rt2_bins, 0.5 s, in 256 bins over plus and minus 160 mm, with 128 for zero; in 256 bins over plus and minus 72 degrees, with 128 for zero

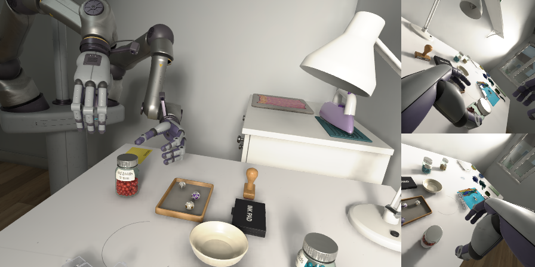R 701 -96 189, 0 0 -100, 89 -46 0, 67, tips 17 10 137, 26 93 138, 5 93 138, -16 93 134. L 695 45 103, 30 -93 -20, -95 -31 2, 76, tips 17 -5 137, 27 -97 138, 6 -98 138, -16 -98 134. Camera 1306 -309 374, -73 61 -31, 62 78 9

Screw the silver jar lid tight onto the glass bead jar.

1 128 128 128 128 128 128 93 128 128 128 128 128 128 128 128 128 128 128 128 128 128 128 128 128 128 72 128 128 128 128 128 128 128 128 128 128 128 128
